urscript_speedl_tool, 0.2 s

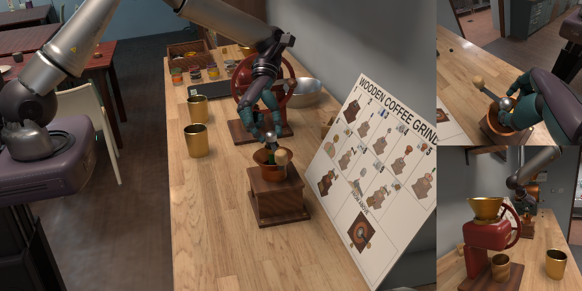R 60 447 873, 29 81 -51, -87 0 -50, 18, tips 15 24 124, 16 70 125, 6 45 73, -10 40 66, -22 39 59. Base. Camera 1555, -6 47 88, 99 12 0

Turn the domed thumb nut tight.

speedl(in_tool([-0.061, 0.022, -0.045, 0.00, 0.00, 0.00]), a=5)
rq_move(207)
set_thumb([0.000, 0.000, 0.000])
set_index([0.000, 0.000, 0.000])
set_middle([0.000, -0.005, 0.000])
set_ring([0.000, 0.000, 0.000])
set_little([0.000, 0.000, 0.000])
set_base([0.000, 0.000, 0.00])
